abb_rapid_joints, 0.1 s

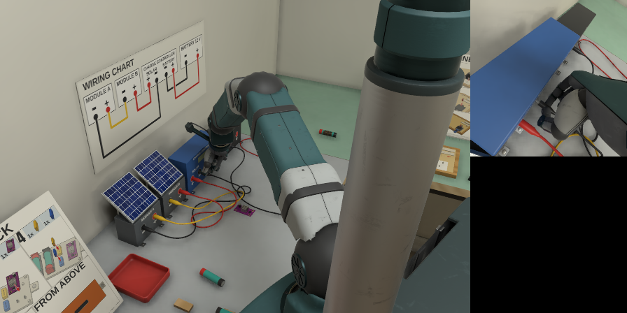R joints 28 65 66 29 46, 686 -288 36, 11 44 -89, 38 -85 -37, 0, tips 18 34 107, 19 53 108, 7 45 63. Torso joints 686. Base. Camera -157 405 811, 60 -58 -54, -69 -72 0
MoveAbsJ [27.6,64.8,65.5,29.1,46.3], vmax, fine, tool0;
g_MoveTo 0.0;
Set_thumb [18.3,34.5,106.6];
Set_index [18.9,52.7,108.5];
Set_middle [6.7,44.7,62.8];
Set_torso [686.3];
Set_base [0.0,0.0,0.0];

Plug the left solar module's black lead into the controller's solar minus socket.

MoveAbsJ [27.1,65.4,64.1,29.7,46.2], vmax, fine, tool0;
Set_thumb [19.4,51.3,96.7];
Set_index [22.4,36.2,95.8];
Set_middle [6.7,45.0,63.5];
